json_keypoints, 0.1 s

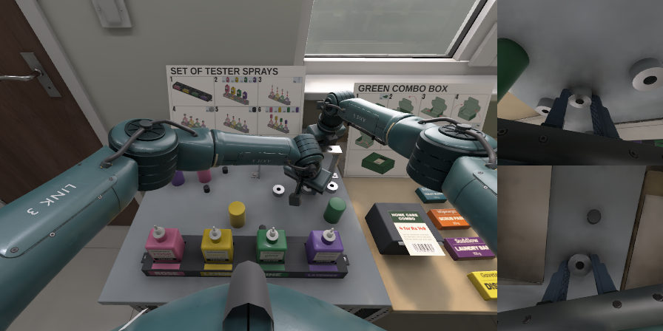R 675 -227 18, 19 7 -98, 33 -94 0, 33. L 517 -173 20, 31 -26 -91, 64 77 0, 33. Base. Head 0 45. Camera 111 0 507, 71 0 -70, 0 -100 0
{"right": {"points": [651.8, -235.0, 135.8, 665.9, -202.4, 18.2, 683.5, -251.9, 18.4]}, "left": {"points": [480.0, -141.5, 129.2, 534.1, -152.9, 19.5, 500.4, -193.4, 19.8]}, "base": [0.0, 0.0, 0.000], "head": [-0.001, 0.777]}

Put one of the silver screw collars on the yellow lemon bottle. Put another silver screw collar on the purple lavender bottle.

{"right": {"points": [651.8, -234.8, 135.9, 671.3, -217.5, 18.3, 678.0, -236.4, 18.3]}, "left": {"points": [479.4, -141.7, 134.7, 523.5, -165.0, 25.1, 511.0, -180.6, 25.2]}, "base": [-0.2, 0.0, 0.000]}
